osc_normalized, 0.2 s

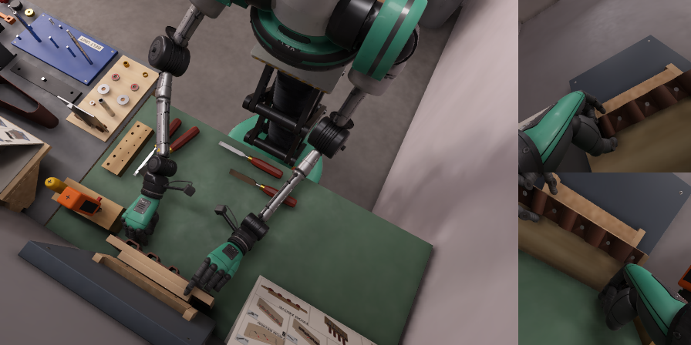R 710 -113 841, 57 17 -81, 82 0 57, 0, tips 21 44 80, 17 48 124, 6 44 74, -10 40 66, -22 39 60. L 733 84 942, 95 -21 -24, -25 0 -97, 34, tips 15 -13 124, 15 -80 125, 6 -44 74, -10 -40 67, -21 -39 60. Base. Camera 653 189 1732, -30 -13 -94, -49 87 4

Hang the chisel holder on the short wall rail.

[-0.072, 0.009, 0.060, 0.001, -0.085, -0.002, 1.00, 0.000, 0.000, 0.000, 0.000, 0.000, 0.000, 0.000, 0.000, 0.000, 0.000, 0.000, 0.000, 0.000, 0.000, 0.000, 0.000, 0.000, 0.000, 0.000, 0.000, 0.000, 0.30, 0.000, 0.000, 0.000, 0.000, 0.000, 0.000, 0.000, 0.000, 0.000, 0.000, 0.000, 0.000, 0.000, 0.000, 0.000, 0.000, 0.000, 0.000]
